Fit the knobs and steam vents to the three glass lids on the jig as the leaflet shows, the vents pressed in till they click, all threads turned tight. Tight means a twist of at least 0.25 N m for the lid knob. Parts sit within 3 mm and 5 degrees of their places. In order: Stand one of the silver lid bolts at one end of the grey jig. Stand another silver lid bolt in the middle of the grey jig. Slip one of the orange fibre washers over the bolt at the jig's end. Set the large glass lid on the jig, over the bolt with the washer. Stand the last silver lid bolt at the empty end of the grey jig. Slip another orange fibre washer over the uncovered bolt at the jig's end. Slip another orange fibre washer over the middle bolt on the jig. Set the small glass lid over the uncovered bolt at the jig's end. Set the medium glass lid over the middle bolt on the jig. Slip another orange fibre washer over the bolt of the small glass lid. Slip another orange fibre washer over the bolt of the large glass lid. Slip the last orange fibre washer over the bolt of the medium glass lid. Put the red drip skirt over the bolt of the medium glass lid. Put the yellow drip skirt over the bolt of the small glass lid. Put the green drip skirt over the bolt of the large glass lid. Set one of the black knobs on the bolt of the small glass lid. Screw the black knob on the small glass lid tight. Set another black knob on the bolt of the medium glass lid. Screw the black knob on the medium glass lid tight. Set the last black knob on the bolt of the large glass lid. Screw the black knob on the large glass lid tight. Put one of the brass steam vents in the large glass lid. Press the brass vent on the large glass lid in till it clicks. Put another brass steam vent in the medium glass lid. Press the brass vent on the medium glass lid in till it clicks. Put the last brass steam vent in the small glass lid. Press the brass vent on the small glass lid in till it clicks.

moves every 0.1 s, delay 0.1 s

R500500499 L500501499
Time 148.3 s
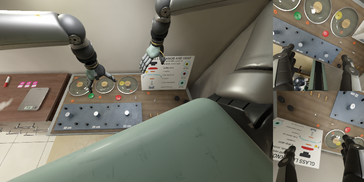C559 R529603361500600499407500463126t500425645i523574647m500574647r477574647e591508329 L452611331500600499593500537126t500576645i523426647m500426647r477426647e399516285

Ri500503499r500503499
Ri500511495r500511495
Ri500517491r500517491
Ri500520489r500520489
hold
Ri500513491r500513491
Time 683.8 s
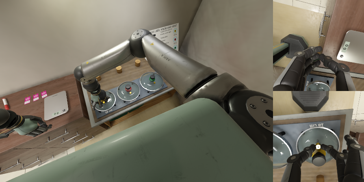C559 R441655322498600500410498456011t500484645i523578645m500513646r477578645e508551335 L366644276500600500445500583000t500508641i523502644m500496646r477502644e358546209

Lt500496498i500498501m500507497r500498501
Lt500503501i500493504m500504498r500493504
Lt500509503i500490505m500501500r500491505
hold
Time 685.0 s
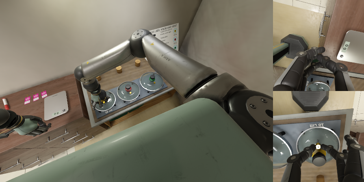C559 R441655322498600500410498457011t500484645i523578645m500513646r477578645e508551335 L366644276500600500445500583000t500504640i523508641m500494647r477508641e358546209

Lt500509503i500491504m500501500r500492504
R502501499
R502503497 Lt500502501i500498501m500502500r500498501
R502504496 Lt500490496i500505498m500507497r500504498
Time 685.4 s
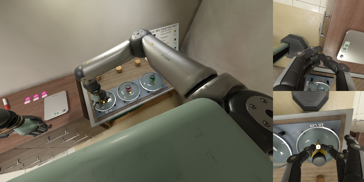C559 R441655322498600500410498456011t500484645i523578645m500513646r477578645e508552336 L366644276500600500445500583000t500512642i523499645m500495647r477499645e358546209

R503505496 Lt500480490i500510495m500512494r500510495
R503506497 Lt500480489i500511494m500512493r500510494
R502505499 Lt500487493i500505497m500510495r500505497
R501503500 Lt500496498i500498501m500508497r500498501
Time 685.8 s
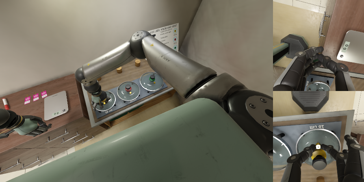C559 R442657321498600500410498457011t500484645i523578645m500513646r477578645e508553335 L366644276500600500445500583000t500505640i523506642m500495647r477506642e358546209

R500503500 Lt500504501i500493504m500505498r500493504
R500503500 Lt500509503i500490505m500501500r500490505
R501502500 Lt500508503
R501502500
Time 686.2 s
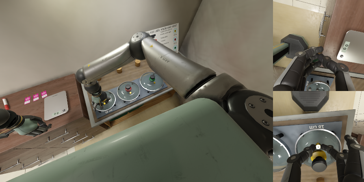C559 R442658321498600500410498456011t500484645i523578645m500513646r477578645e508554335 L366644276500600500445500583000t500508641i523502644m500494647r477502644e358546209

R502502500 Lt500496498i500502499m500505498r500502499
Lt500485493i500508496m500510495r500508496
Lt500478488i500511494m500513493r500511494
Lt500483491i500508496m500511495r500508496
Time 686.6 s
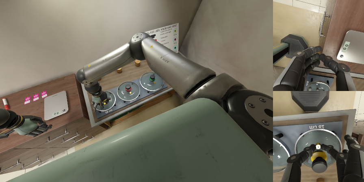C559 R442659321498600500410498456011t500484645i523578645m500513646r477578645e508554335 L366644276500600500445500583000t500510641i523501645m500496646r477500644e358546209

Rt500508497m500489496 Lt500492496i500501500m500509496r500501500
Lt500501500i500495503m500506498r500495503
Rt500505498m500494498 Lt500506502i500492504m500503499r500492504
Rt500501500m500499500 Lt500509503i500492504m500501500r500492504
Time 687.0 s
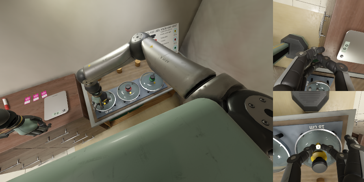C559 R442659321498600500410498456011t500484645i523578645m500513646r477578645e508554335 L366644276500600500445500583000t500505640i523506642m500494647r477506642e358546209

Rt500499500m500501500
Lt500502501i500498501m500502499r500498501
Rt500499500 Lt500490496i500504498m500507497r500504498
Rt500498500m500501500 Lt500480490i500510495m500512494r500510495
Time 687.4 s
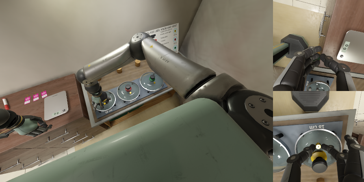C559 R442658321498600500410498456014t500483645i523578645m500515646r477578645e508554335 L366644276500600500445500583000t500513642i523499646m500495647r477499645e358546209

R501501499t500497500m500502500 Lt500480489i500510494m500512494r500510494
Lt500487493i500505497m500510495r500505497
Ri500508496r500508496 Lt500496498i500498501m500507497r500498501
Ri500515491m500501500r500515491 Lt500503501i500493504m500504499r500493504
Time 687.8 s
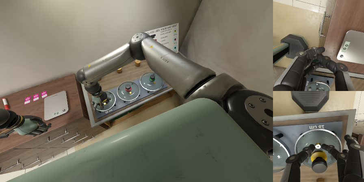C559 R442659321498600500410498456018t500481645i523578645m500516646r477578645e508554335 L366644276500600500445500583000t500505640i523508641m500494647r477508640e358546209

R501499500i500516491m500501500r500516491 Lt500509503i500490505m500501500r500490505
R501496499i500512492r500512492
R501493499i500509494r500509494
R502492499i500507494r500507494 Lt500496498i500502499m500505498r500502499
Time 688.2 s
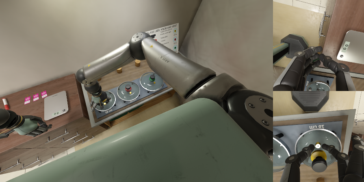C559 R442658321498600500410498456020t500480645i523593637m500517646r477593637e508554335 L366644276500600500445500583000t500511642i523500645m500494647r477499645e358546209

R502493499i500507495r500506495 Lt500485493i500508496m500510495r500508496
Ri500505496r500504496 Lt500478489i500511494m500513493r500511494
R501499499r500503497 Lt500483491i500508496m500511495r500508496
Lt500492496i500501500m500509496r500501500
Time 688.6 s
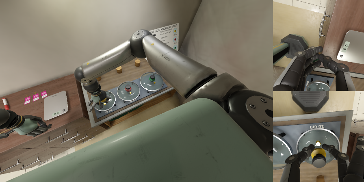C559 R442655321498600500410498457020t500480645i523602630m500517646r477600631e508552336 L366644276500600500445500583000t500507640i523504643m500495646r477504642e358546209

Ri500501499 Lt500500499i500495503m500506498r500495503
Lt500507502i500491504m500503499r500492504
Lt500509503i500492504m500501500r500492504
hold
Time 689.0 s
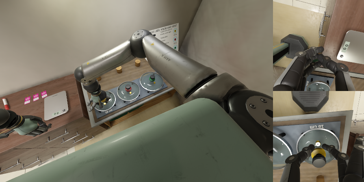C559 R442655321498600500410498457020t500480645i523601631m500517646r477602629e508552336 L366644276500600500445500583000t500507640i523503643m500494647r477503643e358546209

Lt500502501i500498501m500501499r500498501
Rt500504500m500498500r500501500 Lt500490496i500504498m500507497r500504498
Rt500506500m500496500 Lt500480490i500510495m500512494r500510495
Lt500480490i500510495m500512495r500510495
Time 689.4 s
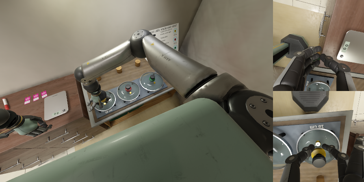C559 R442655321498600500410498457019t500480645i523601631m500517646r477602629e508552336 L366644276500600500445500583000t500512642i523499645m500496646r477499645e358546209

Rt500506500m500496500 Lt500487494i500505498m500510496r500505498
Rt500506500m500495500 Lt500496498i500498501m500507497r500498501
Rt500506500 Lt500503501i500493504m500504499r500493504
Rt500506500m500495500 Lt500509503i500491505m500501500r500490505
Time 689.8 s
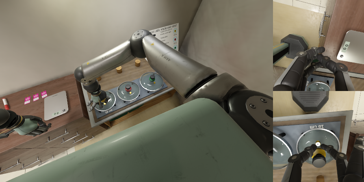C559 R442655321498600500410498456008t500487645i523601631m500513646r477603629e508552336 L366644276500600500445500583000t500505640i523507642m500494647r477507641e358546209

Rt500506500m500495500 Li500493503
Rm500495500
Rm500495500 Lt500496498i500501499m500505498r500502499
Rt500507497i500501499m500491496r500499501 Lt500485493i500507496m500510495r500508496
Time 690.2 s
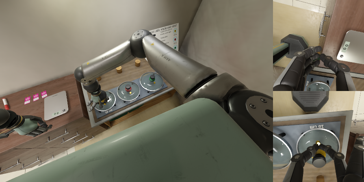C559 R442655321498600500410498456000t500493646i523601631m500508647r477603629e508552336 L366644276500600500445500583000t500512643i523499646m500495647r477498646e358546209

Rt500505498i500497503m500494497r500495505 Lt500478488i500511494m500513493r500512493
Rt500504498m500495498 Lt500483491i500508495m500511494r500508495
R501502499t500504498m500494498r500495504 Lt500492496i500501499m500509496r500501499
R501503499i500498501r500496503 Lt500501500i500495503m500506498r500495503
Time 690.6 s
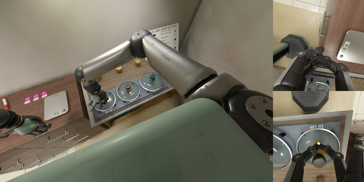C559 R442655321498600500410498456000t500493645i523598633m500507647r477599632e508552336 L366644276500600500445500583000t500505639i523507641m500494647r477508641e358546209

R502504500i500499501r500496503 Lt500506502i500491505m500503499r500491505
R502504500i500498502m500494497r500496503 Lt500509503i500492505m500501500r500491505
Ri500496503r500496503 Li500494503r500494503
Rt500505497i500499501m500491496 Lt500502501i500498501m500502500r500498501
